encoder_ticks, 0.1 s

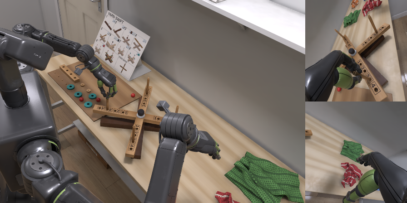R joints 84 66 -49 113 -105 97 -140, 459 -315 366, 0 0 -100, 100 0 0, 96, tips 15 -12 123, 21 106 124, 4 106 125, -13 107 122, -28 104 102. L joints 85 84 -91 130 86 -49 3, 375 246 178, -1 -2 -100, -72 70 -1, 4, tips 14 -37 124, 24 -53 125, 5 -58 125, -10 -43 56, -22 -42 51. Torso joints 438. Base. Camera 74 -659 1023, 39 63 -67, 89 -45 9
3006,2797,1494,3332,859,3155,456,96,15,-12,123,21,106,124,4,106,125,-13,107,122,-28,104,102,3020,2999,1016,3527,3022,1496,2084,4,14,-37,124,24,-53,125,5,-58,125,-10,-43,56,-22,-42,51,438,0,0,2048

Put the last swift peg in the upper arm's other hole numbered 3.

3006,2797,1494,3332,859,3155,456,96,15,-12,123,21,106,124,4,106,125,-13,107,122,-28,104,102,3020,2999,1016,3527,3022,1496,2084,11,14,-32,124,24,-58,125,5,-63,125,-10,-43,56,-22,-42,51,438,0,0,2048
